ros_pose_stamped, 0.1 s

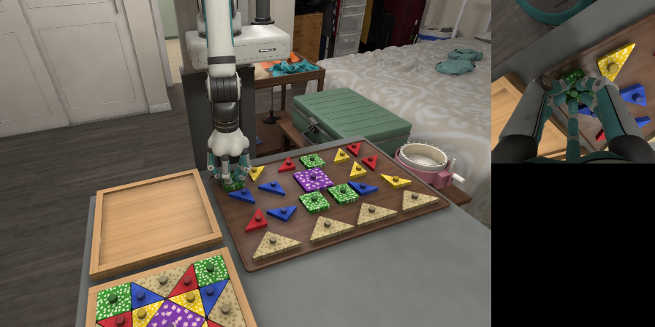R 472 -68 34, 0 0 -100, 97 23 0, 26, tips 0 -21 146, 20 -6 146, 12 17 146, -12 17 146, -20 -6 146. Base. Camera 1124 -172 537, -80 18 -58, 25 97 -4
pose: {position: {x: 0.4716, y: -0.0678, z: 0.0338}, orientation: {x: -0.622, y: -0.783, z: 0.001, w: 0.002}}
gripper: {position: 0.0258}
thumb: {thumb_x: 0.0000, thumb_y: -0.0209, thumb_z: 0.1464}
index: {index_x: 0.0196, index_y: -0.0061, index_z: 0.1464}
middle: {middle_x: 0.0124, middle_y: 0.0169, middle_z: 0.1464}
ring: {ring_x: -0.0122, ring_y: 0.0170, ring_z: 0.1464}
little: {little_x: -0.0199, little_y: -0.0063, little_z: 0.1464}
base: {forward: 0.0000, left: 0.0000, turn_left: 0.000}

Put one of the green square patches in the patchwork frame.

pose: {position: {x: 0.4719, y: -0.0673, z: 0.0315}, orientation: {x: -0.622, y: -0.783, z: 0.001, w: 0.001}}
gripper: {position: 0.0164}
thumb: {thumb_x: 0.0000, thumb_y: -0.0164, thumb_z: 0.1464}
index: {index_x: 0.0150, index_y: -0.0051, index_z: 0.1464}
middle: {middle_x: 0.0097, middle_y: 0.0132, middle_z: 0.1464}
ring: {ring_x: -0.0095, ring_y: 0.0133, ring_z: 0.1464}
little: {little_x: -0.0153, little_y: -0.0049, little_z: 0.1464}
